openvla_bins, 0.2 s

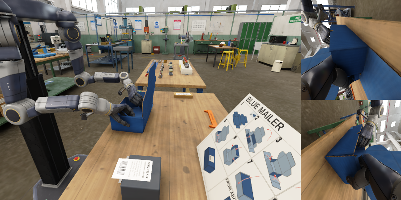R -109 117 753, 62 74 27, 17 -46 87, 9, tips 14 33 123, 21 56 125, 3 56 124, -12 55 122, -27 54 109. L -50 32 964, 78 62 9, 21 -40 89, 8, tips 11 -36 123, 16 -59 125, 1 -58 126, -13 -58 120, -29 -56 109. Base. Camera 1262, 0 -91 -41

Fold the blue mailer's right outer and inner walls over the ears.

128 128 128 128 128 128 0 128 128 128 128 128 128 128 127 127 128 128 128 127 128 129 128 128 128 128 128 128 90 131 138 128 129 122 128 129 125 127 128 122 129 128 124 128 128 128 128
